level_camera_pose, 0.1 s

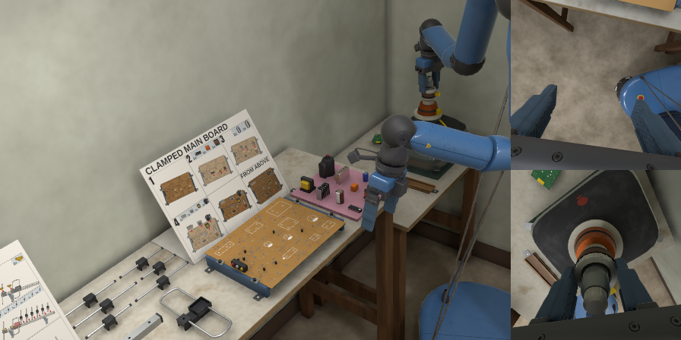R 545 895 1966, 0 100 0, 90 0 43, 49. L 194 809 1083, -20 98 -1, 63 14 76, 94. Base. Camera 1174, -6 51 86, 99 12 0
R636724741500600500590500543049 L548702521480598499563514576094 B500500500

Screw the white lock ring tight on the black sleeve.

R636724741500600500591500541059
